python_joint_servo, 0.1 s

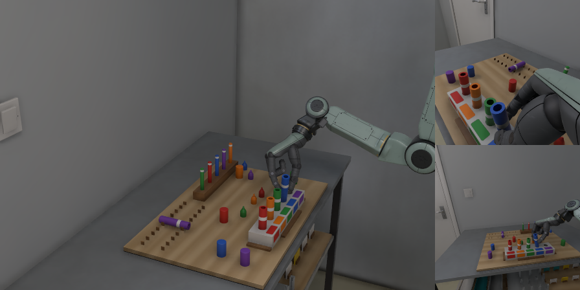R joints -5 1 107 44 -89 -19, 459 216 110, -34 39 -86, 75 66 0, 8, tips 20 37 148, 21 73 151, 8 54 76, -14 52 67. Torso joints 700. Base. Camera -293 1582 899, 54 -74 -39, -81 -59 0
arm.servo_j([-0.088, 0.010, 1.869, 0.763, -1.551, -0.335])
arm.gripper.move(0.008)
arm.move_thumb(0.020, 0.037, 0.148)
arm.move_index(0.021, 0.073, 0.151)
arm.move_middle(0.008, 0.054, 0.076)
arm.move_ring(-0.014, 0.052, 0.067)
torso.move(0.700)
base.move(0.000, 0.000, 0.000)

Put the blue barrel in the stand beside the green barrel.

arm.servo_j([-0.065, 0.024, 1.820, 0.809, -1.558, -0.343])
arm.gripper.move(0.000)
arm.move_thumb(0.022, 0.049, 0.145)
arm.move_index(0.024, 0.060, 0.146)
